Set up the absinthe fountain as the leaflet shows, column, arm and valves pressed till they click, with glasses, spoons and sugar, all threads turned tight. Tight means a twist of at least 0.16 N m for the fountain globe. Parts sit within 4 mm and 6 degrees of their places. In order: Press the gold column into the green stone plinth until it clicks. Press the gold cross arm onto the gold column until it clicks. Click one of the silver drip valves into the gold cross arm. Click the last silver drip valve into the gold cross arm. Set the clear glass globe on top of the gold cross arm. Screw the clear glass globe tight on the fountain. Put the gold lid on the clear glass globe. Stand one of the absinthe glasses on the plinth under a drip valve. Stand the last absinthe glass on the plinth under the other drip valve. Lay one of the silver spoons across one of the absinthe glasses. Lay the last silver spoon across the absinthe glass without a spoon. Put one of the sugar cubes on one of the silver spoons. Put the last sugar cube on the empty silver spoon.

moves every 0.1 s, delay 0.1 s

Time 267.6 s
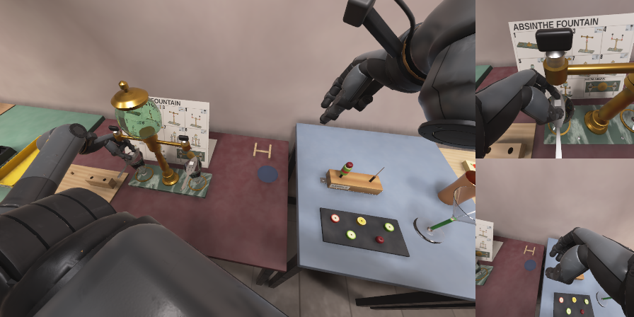C551 R542555321472595513546502589024t517526624i525567625m506567625r487541567e615538241 L392645372551586498513489401010t517472624i525435625m506456573r487460565e394593263

hold
hold
hold
L500499499
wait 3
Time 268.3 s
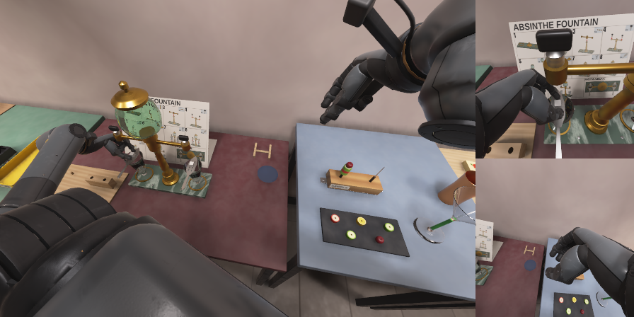C551 R542555321472595513546502589024t517526624i525567625m506567625r487541567e615538241 L392644371551586498513489401009t517472624i525436624m506456575r487460566e394593263

hold
hold
L495496499t500506500i501493500
L488492499t500512500i501488500
L478491498t500514500i501486500
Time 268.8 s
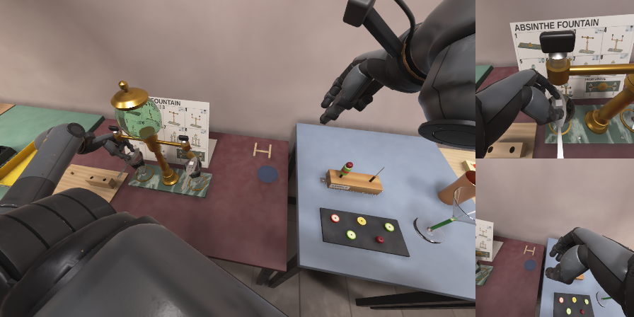C551 R542555321472595513546502589024t517526624i525567625m506567625r487541567e615538241 L390643371551586498514489401013t517474624i525433624m506456575r487460566e393593263

L469493496
L459497494
L455502493
L463503495
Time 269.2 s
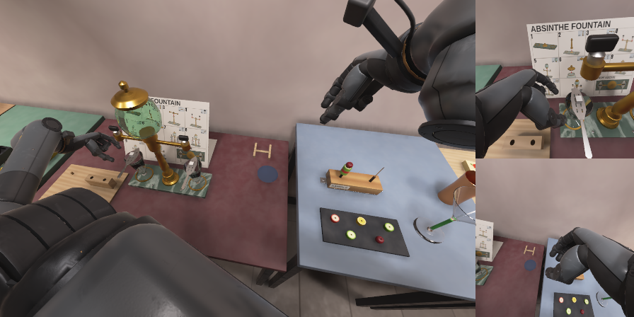C551 R542555321472595513546502589024t517526624i525567625m506567625r487541567e615538241 L376641369551586498513489401031t517486624i526421625m506456575r487460566e392590266

L475502497
L489501499
L497500499
hold
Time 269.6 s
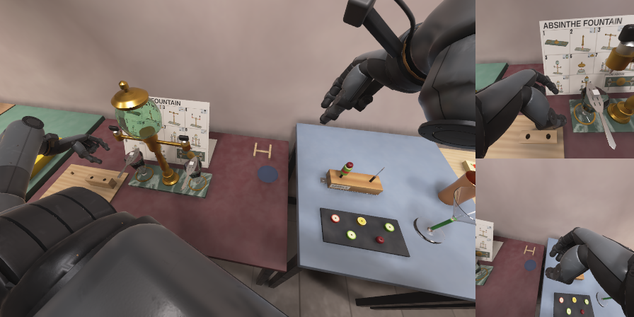C551 R542555321472595513546502589024t517526624i525567625m506567625r487541567e615538241 L367642368551586498513489401031t517486624i526421625m506456575r487460566e391589271

hold
L506498502t500496500i500502500
L514496503t500493500i499508500
L526493505500499499500t500494500i499511500
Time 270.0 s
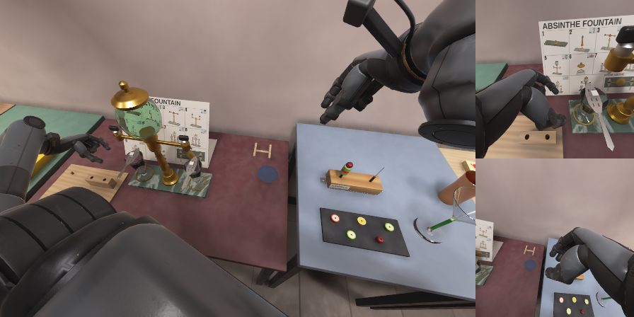C551 R542555321472595513546502589024t517526624i525567625m506567625r487541567e616538241 L368642369551586498513490401029t517485624i526422625m506456575r487460566e391589271

L534491506500498499500t500495500
L529492506t500496500i500504500
L519494504i500502500
L509497502t500496500
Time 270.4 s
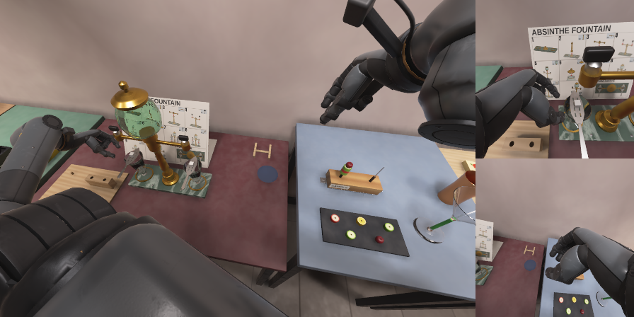C551 R542555321472595513546502589024t517526624i525567625m506567625r487541567e615538241 L380638371551586499515489402018t517478624i525432625m506456575r487460566e391590266

L503499501t500498500i500502500
Lt500494499i499506499m500500497r500500498
L500500499500499500500t500499500i500501500m500500501r500500501
L500500499i500498500m500500501r500500501
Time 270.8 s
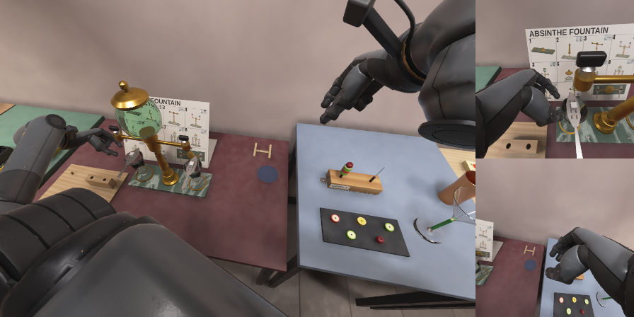C551 R542555321472595513546502589024t517526624i525567625m506567625r487541567e616538241 L382638372552586499515489402012t517474623i525435624m506456573r487460565e392590265

hold
L501500501e498497501
L505503501
L510507500
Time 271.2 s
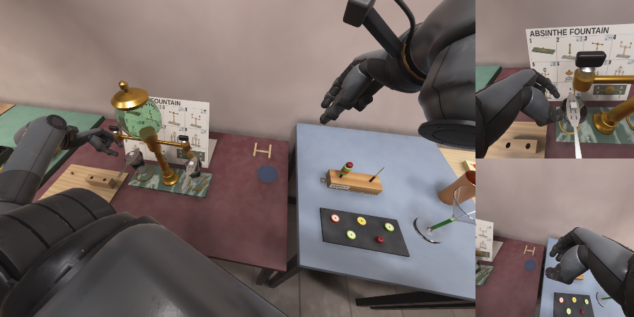C551 R542555321472595513546502589024t517526624i525567625m506567625r487541567e615538241 L382638372552586499516489402014t517475624i525432624m506456575r487460567e392590265

L516513500
L521515501500500499500
L519513501
L514509501
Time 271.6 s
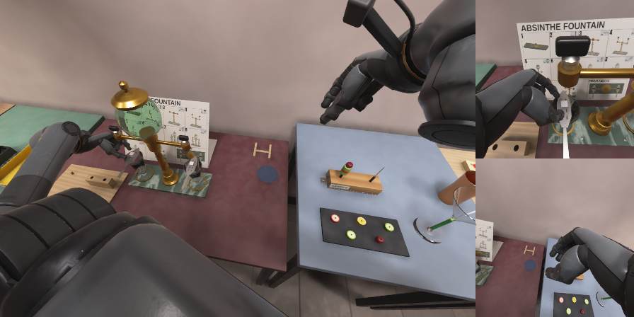C551 R542555321472595513546502589024t517526624i525567625m506567625r487541567e615538241 L389644372552585499516489402014t517475624i525432624m506456575r487460567e393592264

L507505501
hold
hold
Lt500497500i500501501
Lt500495500i500503501
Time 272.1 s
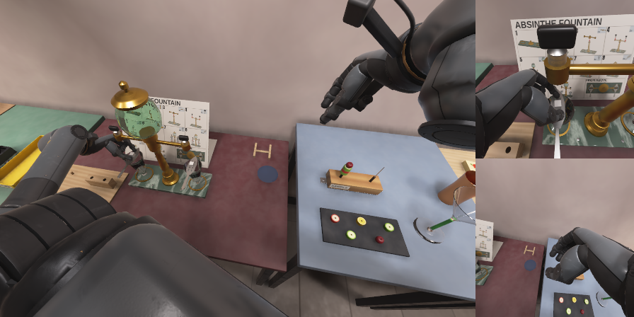C551 R542555321472595513546502589024t517526624i525567625m506567625r487541567e615538241 L392646372552585499516489402014t517475624i525432624m506456575r487460567e394594263

Lt500495500i500504500
Lt500495500i500506500
Lt500496500i500506500
Lt500496500i500505500
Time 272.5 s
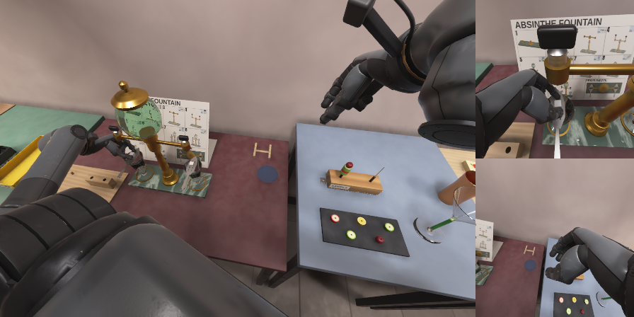C551 R542555321472595513546502589024t517526624i525567625m506567625r487541567e615538241 L392645372552585499516489402006t517469624i525437625m506456575r487460567e394594263

Lt500496500i500506500
Lt500499499i500503499
Lt500495498i499506497m500500498r500500498
Lt501494498i500507497m500500497r500500497
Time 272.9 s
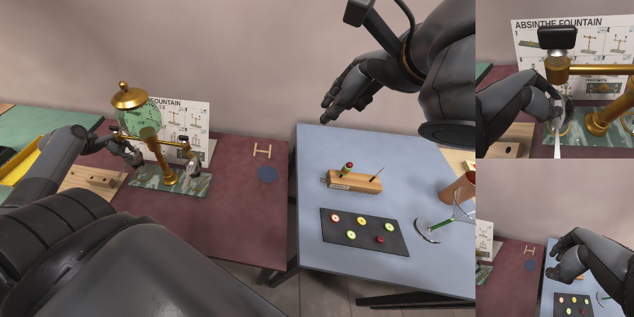C551 R542555321472595513546502589024t517526624i525567625m506567625r487541567e615538241 L392645372552585499516489402003t517468624i525440625m506456575r487460567e394594263

Lt501493498
Lm500500497r500500497
Lm500500497r500500497
Lm500500497r500500497
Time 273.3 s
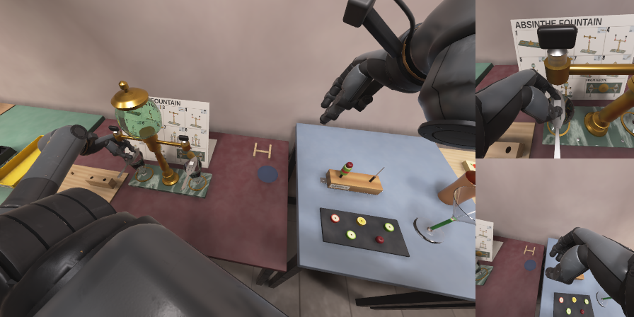C551 R542555321472595513546502589024t517526624i525567625m506567625r487541567e615538241 L392645372552585499516489402002t516467623i525441625m506456571r487460563e394594263

hold
Lm500500497r500500497
L500499499499501500500
L501499498500502501500
L501499498500502501500m500499498r500499499
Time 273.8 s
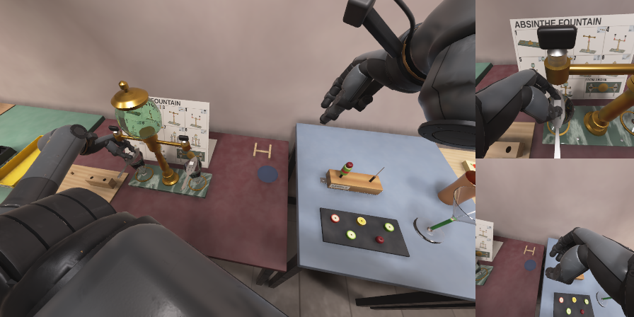C551 R542555321472595513546502589024t517526624i525567625m506567625r487541567e615538241 L392645372552585498515488402002t516467623i525441625m506456567r487460559e394593263

L501500498500502501500
L500500499
L500500500500501500500
hold
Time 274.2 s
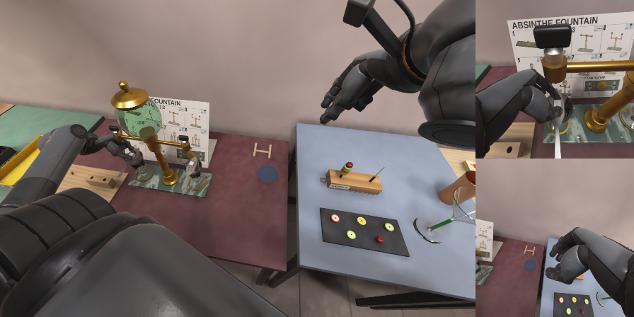C551 R542555321472595513546502589024t517526624i525567625m506567625r487541567e615538241 L392645371551586497513489401002t516467623i525441625m506455566r487459558e394593263

hold
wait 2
L500500500t502495499i500505499r500499500
Lt501498500i500502500
Lt500501500i500499500r500501500
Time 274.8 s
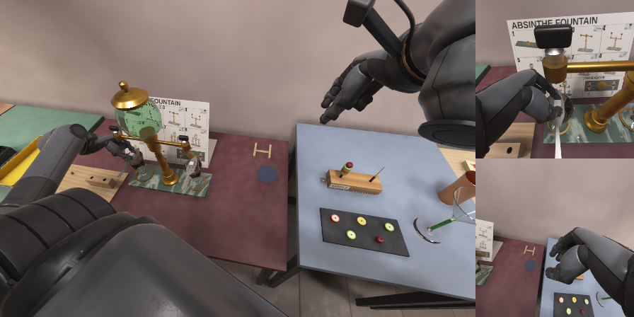C551 R542555321472595513546502589024t517526624i525567625m506567625r487541567e615538241 L392645371551586497513489401003t517467623i525441625m506455566r487458558e394593264

Lt500501500r500501500
Lt500502500i500498500
Lt500502500i500498500
Lt500502500
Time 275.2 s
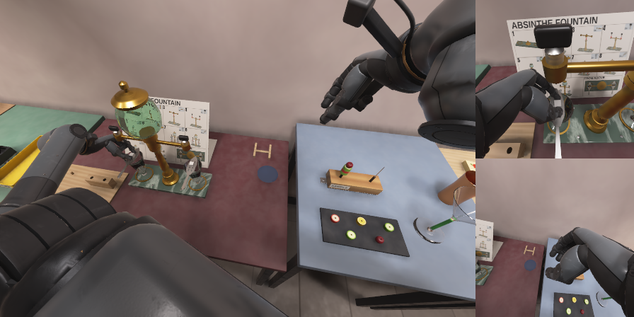C551 R542555321472595513546502589024t517526624i525567625m506567625r487541567e615538241 L392645371551586497513489401006t516469623i525439625m506455566r487459558e394593264

Li500498500m500501503r500500503
Lm500501505r500501505
Lt500501500m500500506r500501506
Li500499500m500500506r500500505
L500499499
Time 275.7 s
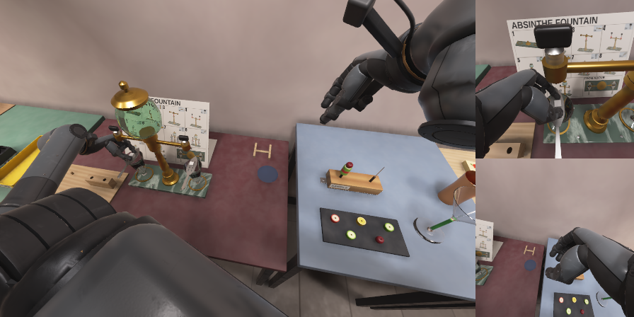C551 R542555321472595513546502589024t517526624i525567625m506567625r487541567e615538241 L392645371551586497513489401008t516471623i525437625m506456570r487460563e394593264

L500498499r500500502
L500498500m500500501
L500498500m500500501r500500501
hold
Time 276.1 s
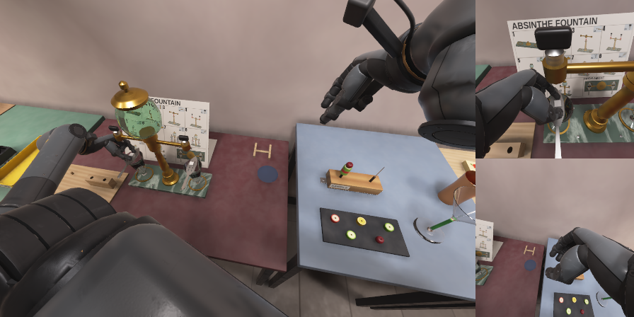C551 R542555321472595513546502589024t517526624i525567625m506567625r487541567e615538241 L392645371551586497513489401009t516471623i525436625m506456574r487460566e393593263

hold
hold
L495496500t501505500i501495500
L488492499t501511500i501489500
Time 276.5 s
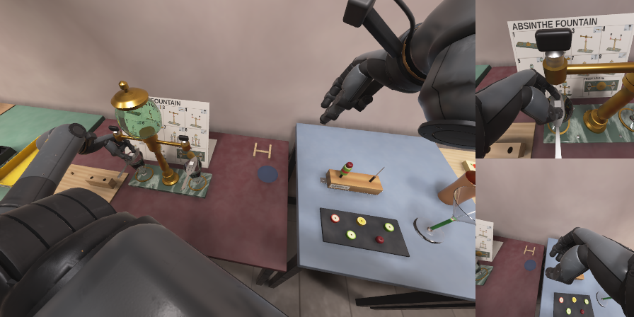C551 R542555321472595513546502589024t517526624i525567625m506567625r487541567e615538241 L392644371551586497513489401009t516471623i525436625m506456575r487460567e393593263

L478490498t500515500i501486500
L468492496t500511500
L459498495
L454503494
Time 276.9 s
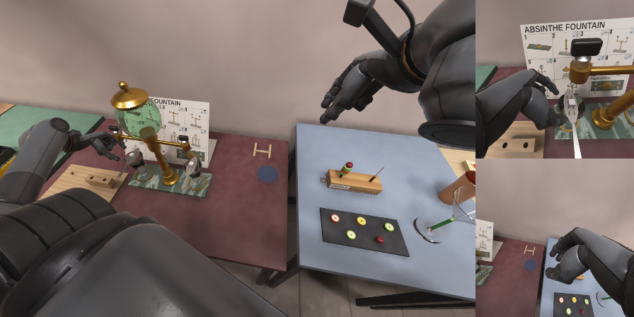C551 R542555321472595513546502589024t517526624i525567625m506567625r487541567e615538241 L381641370551586497513489401030t517485623i526422625m506456575r487460567e392591265

L463504495
L476503497
L489501498
hold
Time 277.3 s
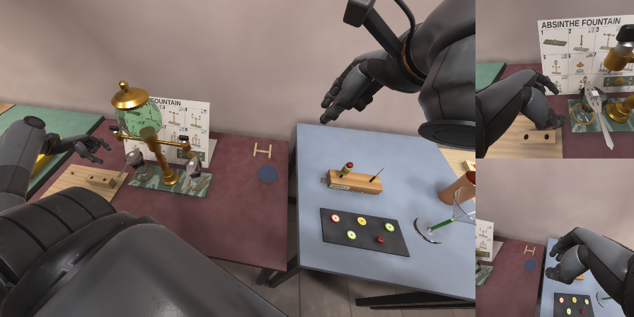C551 R542555321472595513546502589024t517526624i525567625m506567625r487541567e616538241 L367643368552585497512489401031t517486623i526421625m506456575r487460567e392589271

hold
hold
hold
hold
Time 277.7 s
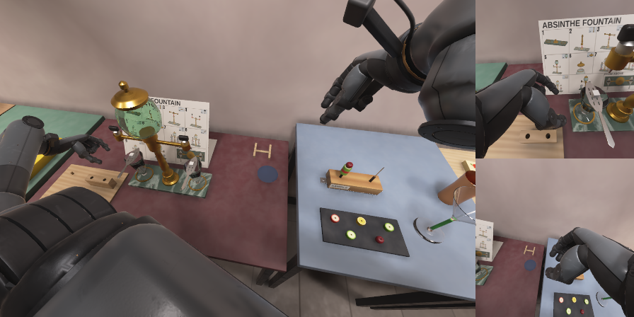C551 R542555321472595513546502589024t517526624i525567625m506567625r487541567e615538241 L367642368552586497512489401031t517486623i526421625m506456575r487460567e391588272

hold
L500500500
hold
hold
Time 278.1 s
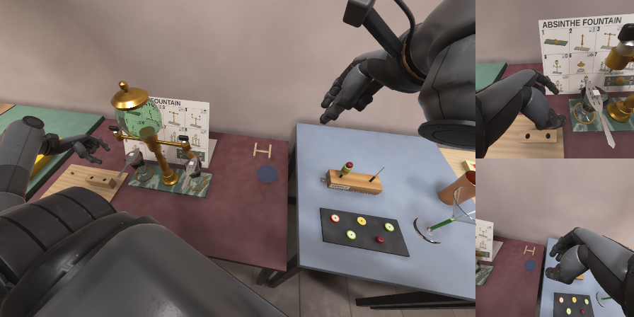C551 R542555321472595513546502589024t517526624i525567625m506567625r487541567e615538241 L367643368551586497513489401031t517486623i526421625m506456575r487460567e391588272

hold
hold
hold
hold
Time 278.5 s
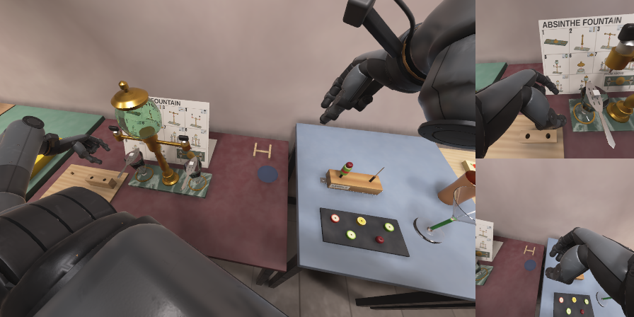C551 R542555321472595513546502589024t517526624i525567625m506567625r487541567e615538241 L367643368551586497512489401031t517486623i526421625m506456575r487460567e391588272

done
